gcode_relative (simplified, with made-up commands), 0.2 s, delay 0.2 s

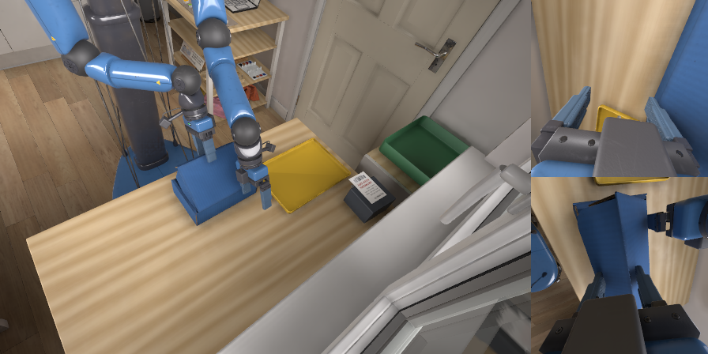R 487 2 154, 41 0 -91, 91 0 41, 52. L 666 67 91, 38 0 -93, -93 0 -38, 94. Base. Camera 1000 -291 834, -40 46 -79, 61 78 14

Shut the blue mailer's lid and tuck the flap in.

T1 G91 G1 X0.1 Y0.5 Z-10.8 A-0.2 B-3.2 C0.0 S52.1
T2 G91 G1 X0.0 Y0.0 Z0.0 A0.0 B0.0 C0.0 S94.0
